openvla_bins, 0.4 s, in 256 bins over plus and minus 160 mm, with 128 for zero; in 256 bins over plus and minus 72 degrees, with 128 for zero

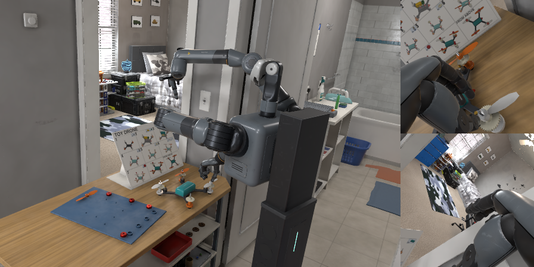R -138 -228 1746, 3 73 69, -26 -66 71, 96, tips 17 -13 122, 29 106 123, 6 107 125, -18 107 121. L 43 221 1652, -11 93 36, 84 28 -47, 24, tips 16 -25 123, 25 -66 125, 6 -66 124, -13 -42 60. Base. Camera 828, 8 -94 -32

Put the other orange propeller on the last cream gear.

128 128 128 128 128 128 255 128 128 128 128 128 128 128 128 128 128 128 128 51 119 107 127 128 129 70 128 127 128 128 128 128 128 128 128 128 129 131 128 128 128
